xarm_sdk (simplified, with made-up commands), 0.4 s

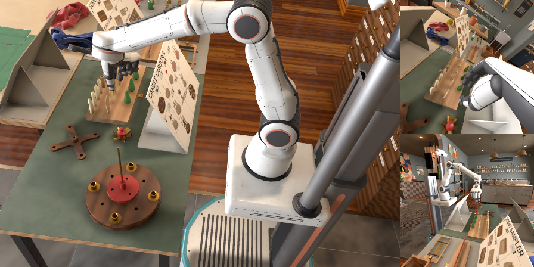R 628 -209 210, 11 -3 -99, -5 -100 3, 34, tips 21 39 177, 34 94 178, 9 94 178, -14 57 93, -30 56 85. Base. Camera 286 770 1059, 1 -68 -74, -99 -10 9
arm.set_servo_cartesian([628.5, -209.2, 209.6, 178.4, -6.6, -2.8])
arm.set_gripper_position(213)
arm.move_thumb(21.5, 38.8, 177.0)
arm.move_index(33.8, 94.0, 178.1)
arm.move_middle(9.2, 94.4, 177.8)
arm.move_ring(-14.0, 57.2, 93.4)
arm.move_little(-30.0, 55.6, 84.7)
base.move(0.0, 0.0, 0.0)

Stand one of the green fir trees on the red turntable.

arm.set_servo_cartesian([617.3, -281.5, 145.5, 177.1, -4.6, 0.4])
arm.set_gripper_position(215)
arm.move_thumb(21.7, 38.9, 177.0)
arm.move_ring(-14.1, 56.5, 93.4)
arm.move_little(-30.3, 54.8, 83.9)
base.move(0.2, 0.0, 0.0)
